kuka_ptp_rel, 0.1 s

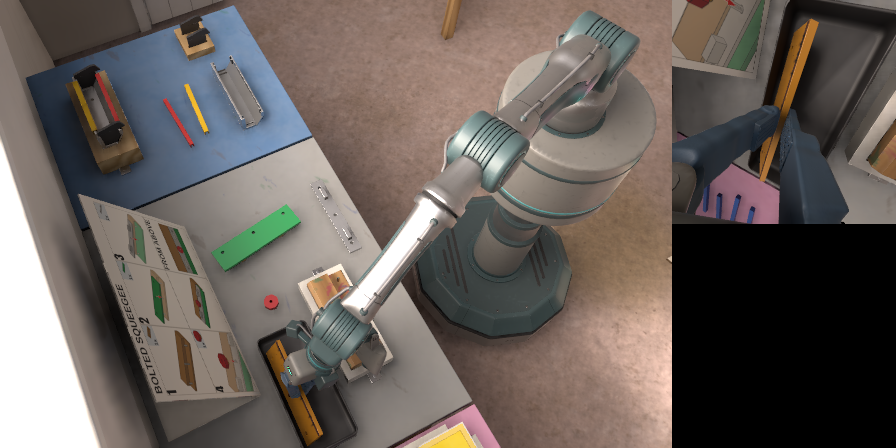R joints -41 73 42 -10 47 -63, 684 527 898, 32 11 -94, -89 -31 -34, 7. Torso joints 244. Base. Camera 665 822 2111, -7 -46 -88, -99 12 1

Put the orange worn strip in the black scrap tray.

GRIP(30.4)
